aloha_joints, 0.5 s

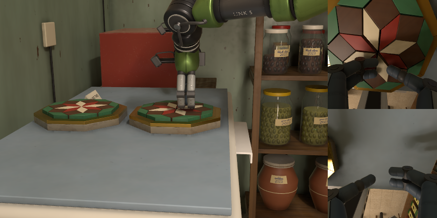R joints 14 6 89 38 -109 74, 479 -255 105, 0 0 -100, 18 -98 0, 23, tips 0 -21 129, 12 19 131, -12 19 131. L joints -24 5 80 38 -70 107, 455 -15 45, 0 0 -100, 2 -100 0, 14, tips 0 16 129, 12 -15 131, -12 -16 131. Torso joints 816. Base. Camera 373 928 273, 14 -96 -24, -99 -14 -2
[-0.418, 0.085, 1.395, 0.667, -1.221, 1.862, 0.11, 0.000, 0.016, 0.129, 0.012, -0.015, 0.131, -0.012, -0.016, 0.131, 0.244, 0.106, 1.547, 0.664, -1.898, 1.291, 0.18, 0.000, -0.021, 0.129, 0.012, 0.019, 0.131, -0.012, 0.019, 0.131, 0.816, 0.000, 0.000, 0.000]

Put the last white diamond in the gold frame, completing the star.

[-0.399, 0.069, 1.468, 0.659, -1.276, 1.883, 0.18, 0.000, 0.020, 0.129, 0.012, -0.019, 0.131, -0.012, -0.020, 0.131, 0.244, 0.105, 1.548, 0.664, -1.898, 1.291, 0.18, 0.000, -0.020, 0.129, 0.012, 0.019, 0.131, -0.012, 0.019, 0.131, 0.816, 0.000, 0.000, 0.000]
